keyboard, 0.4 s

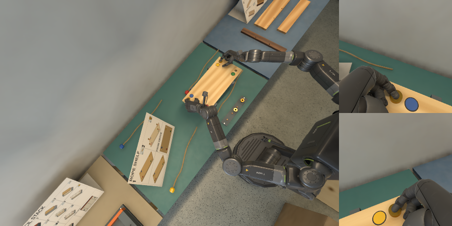R 222 1118 724, -64 75 -18, -21 6 98, 18, tips 15 23 124, 17 69 125, 6 43 73, -10 40 65, -22 39 59. L 1 1119 462, 7 75 66, 100 -6 -3, 19, tips 15 -23 124, 17 -69 125, 6 -44 74, -10 -40 66, -22 -39 59. Base. Camera 2162, -12 94 32, 99 13 0

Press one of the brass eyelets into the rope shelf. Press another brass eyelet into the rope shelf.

R> d25 r30 s34 i1 q2 z9 index -1 3 -1 L> d48 r30 s12 e2 j1 z8 index -1 -1 0
